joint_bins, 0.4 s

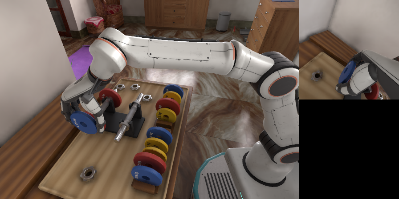R joints 0 22 61 -32 73 0, 763 -19 168, -2 0 -100, 95 -31 -2, 97, tips 38 17 178, 32 129 179, 6 142 178, -18 143 173, -39 147 146. Torso joints 221. Base. Camera 544 379 596, 2 -76 -65, -100 1 -4

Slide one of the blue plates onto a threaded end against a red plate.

127 153 114 130 116 136 154 128 128 128 128 128 128 128 128 128 128 128 128 128 128 128 128 128 128 128
